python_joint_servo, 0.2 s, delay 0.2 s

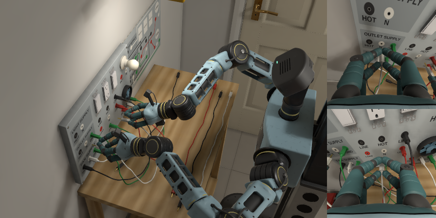R joints 127 -11 -110 75 -112 66 13, 590 143 199, 88 7 -46, -1 -98 -18, 0, tips 19 -5 131, 19 7 131, -19 10 132, -19 -8 131. L joints 137 71 -121 112 -116 47 -30, 610 312 221, 90 -7 -43, 1 -99 17, 0, tips 19 7 131, 19 -5 130, -19 -9 131, -19 10 131. Torso joints 567. Base. Camera 174 963 1169, 23 -66 -71, -94 -33 0
right.servo_j([2.213, -0.185, -1.919, 1.300, -1.959, 1.152, 0.226])
right.gripper.move(0.000)
right.move_thumb(0.019, -0.005, 0.131)
right.move_index(0.019, 0.007, 0.131)
right.move_middle(-0.019, 0.010, 0.132)
right.move_ring(-0.019, -0.008, 0.131)
left.servo_j([2.399, 1.247, -2.117, 1.960, -2.019, 0.815, -0.522])
left.gripper.move(0.000)
left.move_thumb(0.019, 0.007, 0.131)
left.move_index(0.019, -0.005, 0.130)
left.move_middle(-0.019, -0.009, 0.131)
left.move_ring(-0.019, 0.010, 0.131)
torso.move(0.567)
base.move(0.000, 0.000, 0.000)

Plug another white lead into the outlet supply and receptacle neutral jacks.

right.servo_j([2.148, -0.196, -1.965, 1.219, -2.004, 1.083, 0.204])
right.move_thumb(0.019, -0.001, 0.129)
right.move_index(0.019, 0.001, 0.129)
right.move_middle(-0.019, 0.000, 0.128)
right.move_ring(-0.019, -0.001, 0.128)
left.servo_j([2.375, 1.227, -2.112, 1.914, -2.000, 0.771, -0.548])
left.move_thumb(0.019, 0.005, 0.129)
left.move_index(0.019, 0.001, 0.128)
left.move_middle(-0.019, -0.002, 0.128)
left.move_ring(-0.019, 0.003, 0.128)
